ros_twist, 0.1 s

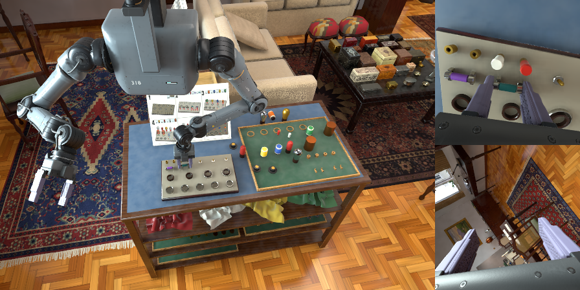R 524 -291 1206, 85 -22 -47, -37 38 -85, 94. L 123 79 867, 1 -4 -100, -13 99 -4, 43. Base. Camera 1020 235 2030, -66 0 -75, 0 100 0

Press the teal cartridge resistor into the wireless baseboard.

right_twist: {linear: {x: 0.000, y: 0.000, z: 0.000}, angular: {x: 0.00, y: 0.00, z: 0.00}}
right_gripper: {position: 0.094}
left_twist: {linear: {x: 0.000, y: 0.000, z: 0.000}, angular: {x: 0.00, y: 0.00, z: 0.00}}
left_gripper: {position: 0.037}
cmd_vel: {linear: {x: 0.000, y: 0.000}, angular: {z: 0.00}}
